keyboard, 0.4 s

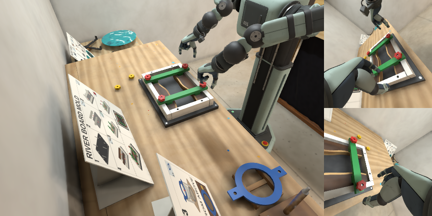R 91 530 936, -1 100 -2, -86 0 51, 45, tips 13 1 104, 13 79 106, 6 37 62, -8 34 55. L 145 511 660, 0 100 0, 70 1 -71, 24, tips 13 -14 105, 12 -65 106, 5 -37 62, -8 -34 55. Base. Camera 681, -5 69 72, 100 7 0

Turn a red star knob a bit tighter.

R> d41 r40 w18 z3
